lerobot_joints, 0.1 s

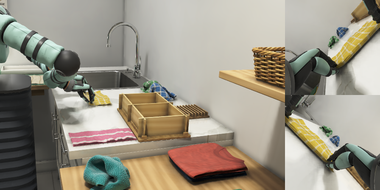R joints 60 37 -98 117 25 -106 144, 415 -71 19, 41 2 -91, 91 5 41, 0, tips 13 32 105, 18 44 106, 3 41 105. L joints 32 42 -70 121 9 -93 114, 415 113 19, 41 -1 -91, -91 3 -41, 0, tips 12 -30 105, 17 -42 105, 4 -44 105. Torso joints 360. Base. Camera 167 -1450 443, 33 90 -27, 94 -34 3
{"right_j1.pos": 59.7, "right_j2.pos": 37.4, "right_j3.pos": -97.9, "right_j4.pos": 117.4, "right_j5.pos": 25.2, "right_j6.pos": -106.4, "right_j7.pos": 144.2, "right_grip.pos": 0, "right_thumb_x.pos": 13.3, "right_thumb_y.pos": 32.2, "right_thumb_z.pos": 105.4, "right_index_x.pos": 17.8, "right_index_y.pos": 43.8, "right_index_z.pos": 105.9, "right_middle_x.pos": 2.9, "right_middle_y.pos": 41.3, "right_middle_z.pos": 105.0, "left_j1.pos": 31.9, "left_j2.pos": 42.2, "left_j3.pos": -70.0, "left_j4.pos": 120.7, "left_j5.pos": 8.5, "left_j6.pos": -93.1, "left_j7.pos": 113.6, "left_grip.pos": 0, "left_thumb_x.pos": 12.3, "left_thumb_y.pos": -30.0, "left_thumb_z.pos": 105.0, "left_index_x.pos": 17.4, "left_index_y.pos": -41.6, "left_index_z.pos": 105.3, "left_middle_x.pos": 3.9, "left_middle_y.pos": -43.9, "left_middle_z.pos": 104.6, "t1.pos": 360.5, "forward.pos": 0.0, "left.pos": 0.0, "turn_left.pos": 0.0}

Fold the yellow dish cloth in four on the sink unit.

{"right_j1.pos": 59.6, "right_j2.pos": 37.6, "right_j3.pos": -97.9, "right_j4.pos": 117.8, "right_j5.pos": 25.2, "right_j6.pos": -106.6, "right_j7.pos": 144.3, "right_grip.pos": 48, "right_thumb_x.pos": 12.4, "right_thumb_y.pos": 9.2, "right_thumb_z.pos": 105.4, "right_index_x.pos": 17.8, "right_index_y.pos": 66.8, "right_index_z.pos": 106.8, "right_middle_x.pos": 2.9, "right_middle_y.pos": 68.3, "right_middle_z.pos": 106.0, "left_j1.pos": 31.9, "left_j2.pos": 42.2, "left_j3.pos": -69.9, "left_j4.pos": 120.7, "left_j5.pos": 8.6, "left_j6.pos": -93.1, "left_j7.pos": 113.6, "left_grip.pos": 39, "left_thumb_x.pos": 12.3, "left_thumb_y.pos": -14.0, "left_thumb_z.pos": 105.0, "left_index_x.pos": 17.4, "left_index_y.pos": -64.6, "left_index_z.pos": 106.3, "left_middle_x.pos": 3.9, "left_middle_y.pos": -63.9, "left_middle_z.pos": 105.6, "t1.pos": 360.5, "forward.pos": 0.1, "left.pos": 0.0, "turn_left.pos": 0.0}
